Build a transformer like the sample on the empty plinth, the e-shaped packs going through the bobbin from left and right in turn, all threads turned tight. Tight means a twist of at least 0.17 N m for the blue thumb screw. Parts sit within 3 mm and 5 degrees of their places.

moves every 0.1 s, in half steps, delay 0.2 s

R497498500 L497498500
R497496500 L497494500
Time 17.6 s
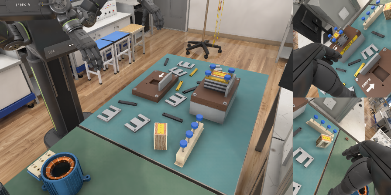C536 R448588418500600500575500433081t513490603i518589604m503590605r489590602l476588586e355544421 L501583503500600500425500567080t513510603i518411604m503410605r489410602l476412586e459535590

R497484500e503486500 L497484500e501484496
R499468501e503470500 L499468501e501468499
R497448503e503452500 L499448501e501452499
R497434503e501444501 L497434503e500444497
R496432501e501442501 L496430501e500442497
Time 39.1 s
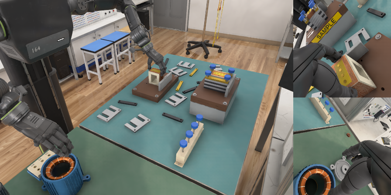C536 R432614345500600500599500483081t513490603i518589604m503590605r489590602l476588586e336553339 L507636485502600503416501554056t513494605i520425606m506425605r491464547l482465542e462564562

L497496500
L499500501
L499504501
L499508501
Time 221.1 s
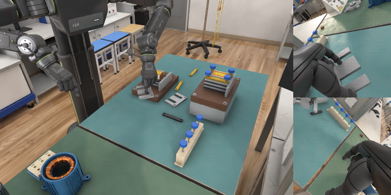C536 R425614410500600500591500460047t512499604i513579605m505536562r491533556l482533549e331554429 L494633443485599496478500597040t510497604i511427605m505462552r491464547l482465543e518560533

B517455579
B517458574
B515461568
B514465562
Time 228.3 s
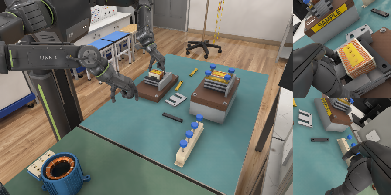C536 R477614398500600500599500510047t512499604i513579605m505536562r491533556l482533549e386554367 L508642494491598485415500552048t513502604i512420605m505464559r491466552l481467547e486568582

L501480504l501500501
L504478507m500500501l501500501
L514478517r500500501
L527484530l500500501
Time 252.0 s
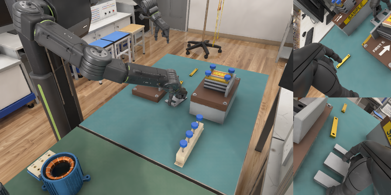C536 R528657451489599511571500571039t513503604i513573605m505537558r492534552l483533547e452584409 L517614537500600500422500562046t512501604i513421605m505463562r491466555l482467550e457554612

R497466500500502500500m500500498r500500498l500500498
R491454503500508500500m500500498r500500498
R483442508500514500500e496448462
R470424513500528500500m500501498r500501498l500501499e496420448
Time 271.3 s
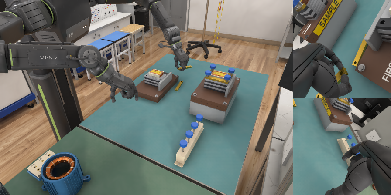C536 R476614398500600500600500510046t512499604i513579605m505536562r492534556l482533550e386553367 L538644503501600503449497586004t515473591i516450592m506463553r492465548l482465543e491560573

L393450454506568500500
L397454455506566500500e504482496
L407462460503560500500
L415474466503554500500
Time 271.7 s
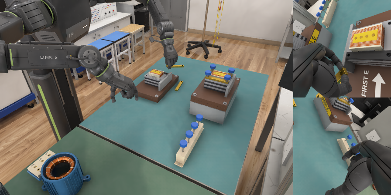C536 R477614398500600500600500510046t512499604i513579605m505536562r492534556l482533550e386553367 L522636496504600506483494598004t515473591i516450592m506463553r492465547l482465543e490557576

L421482466503550500500
L418488466503552497500
L415492466503554497500
L418498466503552497500e514500466
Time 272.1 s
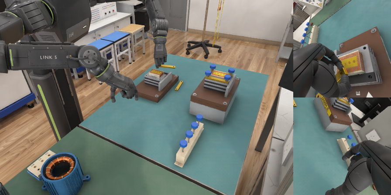C536 R476614398500600500600500510046t512499604i513579605m505536562r492534556l482533550e386553367 L510632491506600507510493599004t515473591i516450592m506463553r492465547l482465543e491555574

L425502470501546499500
L437506473501540499500
L452512480501532499500
L468516487501524499500
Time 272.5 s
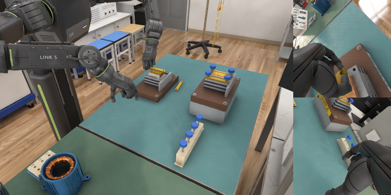C536 R476614398500600500600500510046t512499604i513579605m505536562r492534556l482533550e386553367 L496632485510599506539491591004t515473591i516450592m506463553r492465547l482465543e493555570

L484522493500516500500
L499524499
L504520501
hold
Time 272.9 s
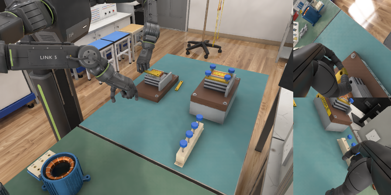C536 R476615398500600500600500510046t512499604i513579605m505536562r492534556l482533550e386553367 L491635482511599505551490585004t515473591i516450592m506463553r492465547l482465543e494557566

hold
L500500503
hold
hold
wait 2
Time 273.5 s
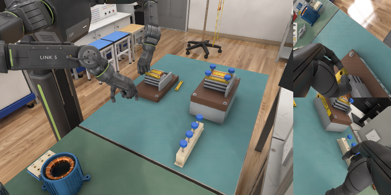C536 R476615398500600500600500510046t512499604i513579605m505536562r492534556l482533550e386553367 L492637482511599505552490585004t515473591i516450592m506463553r492465547l482465543e494559565

L499502501497502494500
L500504503494502491500
L500508503493502487500
L503510503493502487500
L504510504494500489500
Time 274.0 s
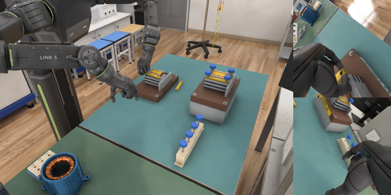C536 R476615398500600500600500510046t512499604i513579605m505536562r492534556l482533550e386553367 L492637482513599504552490585004t515473591i516450592m506463553r492465547l482465543e494559565

L506508503496496493500
L507506504497494497500
L507506504499492499500
L506506506
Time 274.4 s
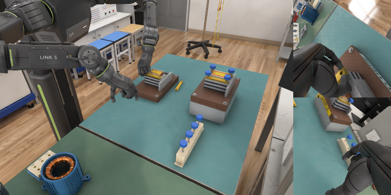C536 R476615398500600500600500510046t512499604i513579605m505536562r492534556l482533550e386553367 L494639483519598501551489585004t515473591i516450592m506463553r492465547l482465543e493559566

L503506506
hold
L500502503
hold
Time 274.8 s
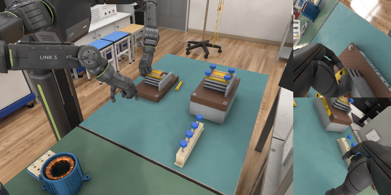C536 R476615398500600500600500510046t512499604i513579605m505536562r492534556l482533550e386553367 L495640483519598501549490587004t514473591i516450592m506463553r492465547l482465543e493560567

L499500501
Lt504481489i504518487r500499499
hold
Lt502490495i502510494
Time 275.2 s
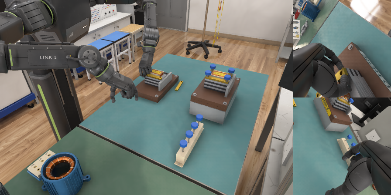C536 R476614398500600500600500510046t512499604i513579605m505536562r492534556l482533550e386553367 L495640483519598501549490587004t514473590i516450592m506463553r492465547l482465543e493560567

Lt501500500i501500500r500501501
Lt500501500i500499500
Lt499502500i499498500
Lt499502499i499497500
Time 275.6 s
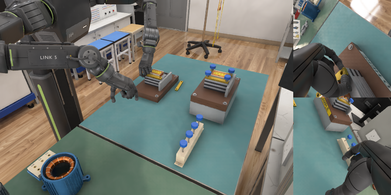C536 R477615398500600500600500510046t512499604i513579605m505536562r492534556l482533550e386553367 L495641483519598501549490587005t515474591i516450592m506463553r492465547l482465543e493560567

Lt500503499i500497500
Lt500505500i499494500m500501503r500500502l500501502
Lt500503500m500501506r500501505l501502503
Lm500501506l500502505
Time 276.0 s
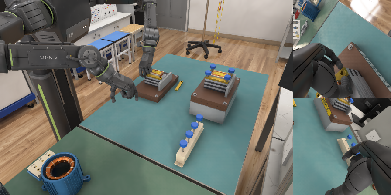C536 R476615398500600500600500510046t512499604i513579605m505536562r492534556l482533550e386553367 L495641483519598501549490587010t514477590i515447592m506463553r492465548l482465543e493560567

Lm500500505r500500502l500500503
Lm500500504r500500502l500500503
hold
hold
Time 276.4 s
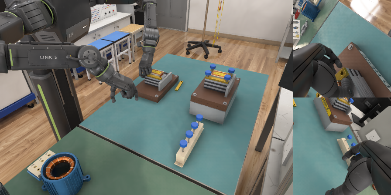C536 R476614398500600500600500510046t512499604i513579605m505536562r492534556l482533550e386553367 L495641483519598501549490587014t514480590i515442592m506464560r492466552l482467548e493560567

Lr500500502l500500501
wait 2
L497494503
L496488501e501486499
L494480503
L494474503
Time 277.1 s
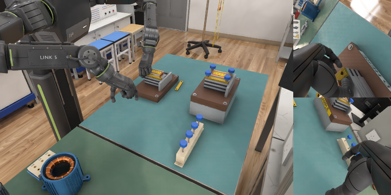C536 R476615398500600500600500510046t512499604i513579605m505536562r492534556l482533550e386553367 L495641483519598501549490587014t514480590i515442592m505464562r492466555l482467550e493560567

L491466503500502500500
L489456503500506500500
L489454503500508500500
L491458503500508500500
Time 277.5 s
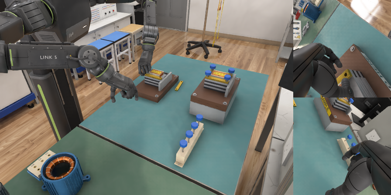C536 R476615398500600500600500510046t512499604i513579605m505536562r492534556l482533550e386553367 L494638483519598501549490587014t514480590i515442592m505464562r492466555l482467550e493557567

L493470504
hold
hold
hold
